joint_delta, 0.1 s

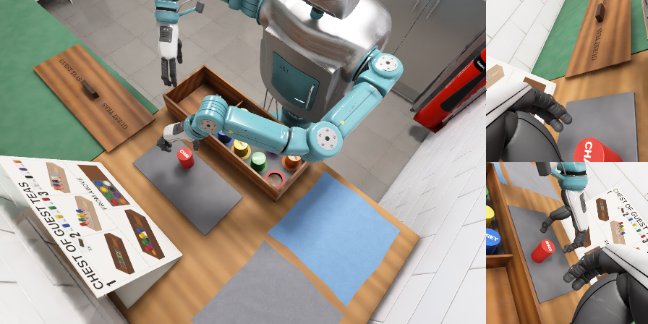R joints 121 67 -78 120 96 -75 22, 488 -231 202, 0 0 -100, 82 57 0, 79, tips 15 -1 124, 22 94 125, 4 94 125. L joints 101 5 -70 67 72 -70 10, 629 -68 114, 0 0 -100, -64 77 0, 65, tips 15 -7 125, 21 -87 126, 4 -87 125. Torso joints 173. Base. Camera 818 319 844, -34 -27 -90, -67 74 3

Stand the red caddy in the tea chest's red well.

R500500500500500500500499t500501500i500500500m500500500 L496500499499498504498501t500500500i500500500m500500500 B500500500
